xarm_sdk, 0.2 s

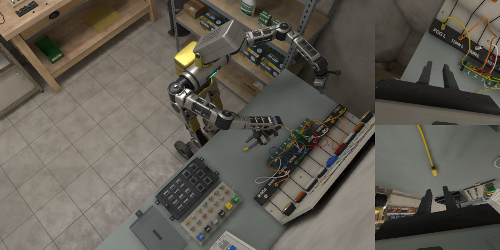R 478 -87 930, -25 -57 -78, 92 -40 0, 28. L 581 436 1012, 39 11 -91, 27 -96 0, 28. Base. Camera 726 -736 2469, -34 29 -89, 71 70 -5
right.set_servo_cartesian([477.7, -86.9, 929.9, -179.9, 38.3, 66.6])
right.set_gripper_position(214)
left.set_servo_cartesian([580.8, 436.5, 1012.3, 180.0, -24.0, 15.5])
left.set_gripper_position(213)
base.move(0.0, 0.0, 0.0)

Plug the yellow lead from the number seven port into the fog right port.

right.set_servo_cartesian([476.8, -88.1, 913.9, -180.0, 38.3, 66.5])
left.set_servo_cartesian([580.8, 436.5, 1012.2, 180.0, -24.0, 15.5])
